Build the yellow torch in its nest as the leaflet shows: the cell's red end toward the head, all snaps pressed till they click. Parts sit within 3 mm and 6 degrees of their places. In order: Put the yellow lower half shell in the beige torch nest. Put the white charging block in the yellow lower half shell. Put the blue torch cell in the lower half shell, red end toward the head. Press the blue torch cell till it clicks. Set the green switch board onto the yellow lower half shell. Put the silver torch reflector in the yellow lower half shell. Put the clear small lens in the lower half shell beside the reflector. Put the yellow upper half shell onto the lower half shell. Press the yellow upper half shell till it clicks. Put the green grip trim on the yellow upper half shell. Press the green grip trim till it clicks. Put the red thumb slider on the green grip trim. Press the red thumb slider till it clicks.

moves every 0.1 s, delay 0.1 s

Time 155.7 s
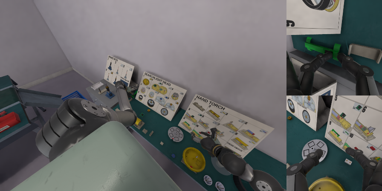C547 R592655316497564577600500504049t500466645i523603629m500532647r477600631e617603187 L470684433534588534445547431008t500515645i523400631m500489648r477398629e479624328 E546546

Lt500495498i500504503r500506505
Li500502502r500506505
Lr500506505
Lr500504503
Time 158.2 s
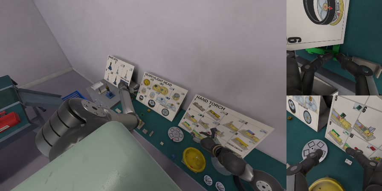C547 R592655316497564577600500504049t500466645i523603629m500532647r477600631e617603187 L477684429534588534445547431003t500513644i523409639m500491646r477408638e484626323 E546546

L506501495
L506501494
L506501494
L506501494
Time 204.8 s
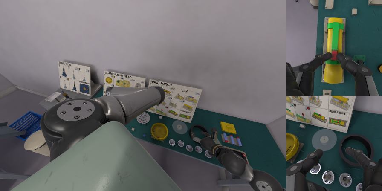C547 R592655316497564577600500504049t500466645i523603629m500532647r477600631e616603187 L413671365455588514533503594009t500514645i523398629m500487647r477401632e517588339 E546546

Lm500495500
Lt500503500
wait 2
L500498499
L500496499
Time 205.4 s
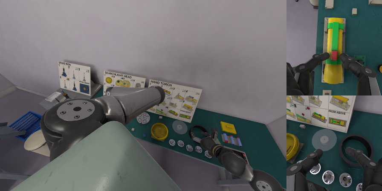C547 R592655316497564577600500504049t500466645i523603629m500532647r477600631e616603187 L413671365455588514533503594020t500520645i523398629m500482646r477401632e517588339 E546546

L500494499
L499494499
L499496499
hold
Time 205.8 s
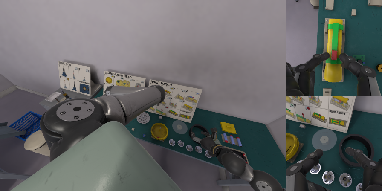C547 R592655316497564577600500504049t500466645i523603629m500532647r477600631e616603187 L413669365455588514533502594020t500520645i523398629m500482646r477401632e517587340 E546546

hold
L499498501t500497500m500501501r500497497
L499498502t500494500m500504501
Lm500505500
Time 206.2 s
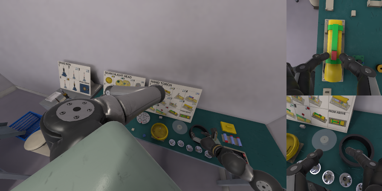C547 R592655316497564577600500504049t500466645i523603629m500532647r477600631e616603187 L413669365455588514533503594019t500519645i523398629m500482647r477401632e517587340 E546546

Lt500494500m500506500
Lt500494500m500506500
Lt500494500m500506500
Lt500494500m500506500
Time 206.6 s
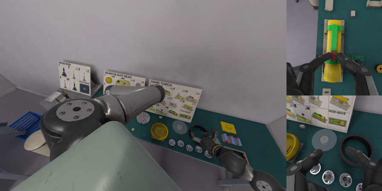C547 R592655316497564577600500504049t500466645i523603629m500532647r477600631e616603187 L413669365455588514533503594005t500512645i523398629m500489647r477401633e517587340 E546546

Lt500494500m500506500
L500502499t500491496i500502502m500514494r500497498
L500505499t500479489i500504503m500531481r500500499
L500506499t500478488i500506505m500532479r500505504
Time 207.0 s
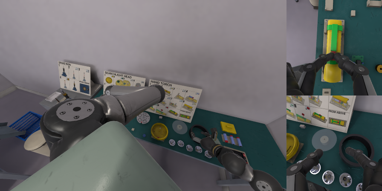C547 R592655316497564577600500504049t500466645i523603629m500532647r477600631e616603187 L413669365455588514533503594000t500507645i523399630m500494647r477400632e517587340 E546546

L500507499t500482490i500506505m500528483r500506505
L501510500t500489494i500506505m500518491r500506505
L501512500t500496497i500507505m500508496r500507505
L502514500t500499499i500507504m500503499r500507505
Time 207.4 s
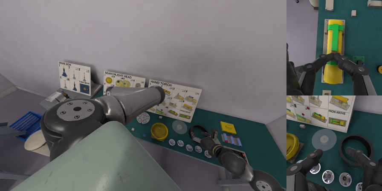C546 R592655316497564577600500504049t500466645i523603629m500532647r477600631e616603188 L413670366454587514533503594000t500507645i523406636m500495646r477406637e516588340 E546546

L502516500i500507504m500502500r500503502
Lt500492496m500510496r500499499
L503515501t500479488i500501501m500528484r500496497
Lt500468478i500502501m500541467r500495497
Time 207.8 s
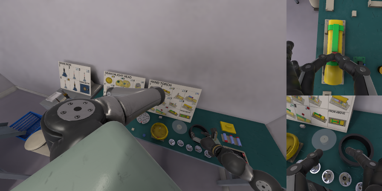C546 R591655316497564577600500504049t500466645i523603629m500532647r477600631e616604189 L412671366453587514533503594000t500508644i523413640m500496643r477412641e516589340 E546546

Lt500467478i500505503m500543466r500497498
Li500506503
Li500506503r500502501
L503513501i500505502
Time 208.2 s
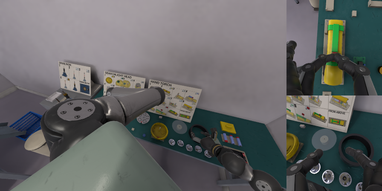C546 R592655316497564577600500504049t500466645i523603629m500532647r477600631e616604189 L412671366453587514533503594000t500507643i523418643m500496643r477409639e516589340 E546546

L503503501t500504502i500479486m500496504r500488490
L503492500t500506502i500482489m500493504r500490492
L503480497t500509501i500485490m500490502r500490492
L503468493t500511500i500492494m500488501r500495496
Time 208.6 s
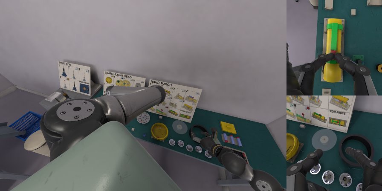C547 R592655316497564576600500504049t500466645i523603629m500532647r477600631e617603187 L414668365454588514533503594001t500510645i523403634m500492646r477402633e517587339 E546546

L507460485t500512500m500488500
L509458479t500513500m500488500
L510464479t500512500m500488500
L508474483t500512500m500488500e512478497
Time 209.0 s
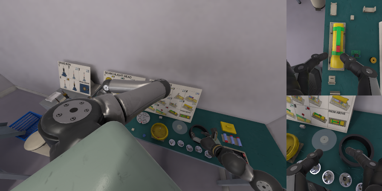C547 R592655316497564577600500504049t500466645i523603629m500532647r477600631e616603187 L417652359455588514534502594027t500523645i523397629m500478646r477397629e521578340 E546546

L504486490t500510500m500491500
L500495496
L499499499
hold
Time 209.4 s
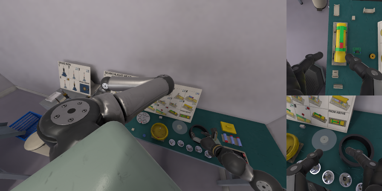C547 R592655316497564577600500504049t500466645i523603629m500532647r477600631e616603187 L419647355455588514534502594048t500534645i523397629m500468646r477398629e524572339 E546546

hold
hold
hold
hold
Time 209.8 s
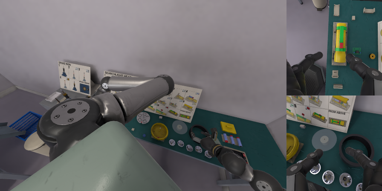C547 R592655316497564577600500504049t500466645i523603629m500532647r477600631e616603187 L419647355455588514533503594049t500535645i523397629m500467646r477398629e524572339 E546546

hold
hold
hold
hold
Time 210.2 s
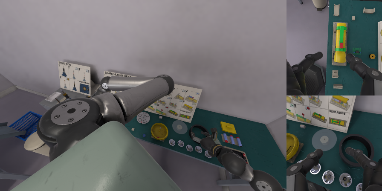C547 R592655316497564577600500504049t500466645i523603629m500532647r477600631e616603187 L419647355455588514533503594049t500535645i523397629m500467646r477398629e524572339 E546546

done
